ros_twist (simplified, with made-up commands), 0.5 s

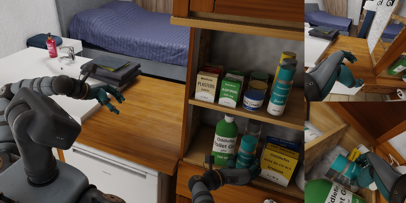R 502 -481 118, 99 -10 -2, -10 -99 1, 49, tips 8 16 124, 21 79 125, 5 80 125, -12 80 122, -26 77 109. L 414 -13 263, 23 -65 -72, -94 -35 2, 65, tips 15 -7 124, 24 -87 126, 6 -87 125, -10 -40 66, -21 -39 59. Camera -250 -459 777, 77 36 -53, 42 -91 0

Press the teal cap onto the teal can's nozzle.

right_twist: {linear: {x: 0.095, y: -0.002, z: -0.013}, angular: {x: -0.01, y: 0.00, z: -0.03}}
right_gripper: {position: 0.034}
right_thumb: {thumb_x: 0.003, thumb_y: 0.000, thumb_z: 0.001}
right_index: {index_x: 0.000, index_y: 0.000, index_z: 0.000}
right_middle: {middle_x: 0.000, middle_y: 0.000, middle_z: 0.000}
right_ring: {ring_x: 0.001, ring_y: 0.002, ring_z: 0.000}
right_little: {little_x: 0.000, little_y: 0.000, little_z: 0.000}
left_twist: {linear: {x: -0.001, y: 0.000, z: 0.000}, angular: {x: 0.00, y: 0.00, z: 0.00}}
left_gripper: {position: 0.065}
left_thumb: {thumb_x: 0.000, thumb_y: 0.000, thumb_z: 0.000}
left_index: {index_x: 0.000, index_y: 0.000, index_z: 0.000}
left_middle: {middle_x: 0.000, middle_y: 0.000, middle_z: 0.000}
left_ring: {ring_x: 0.000, ring_y: 0.000, ring_z: 0.000}
left_little: {little_x: 0.000, little_y: 0.000, little_z: 0.000}
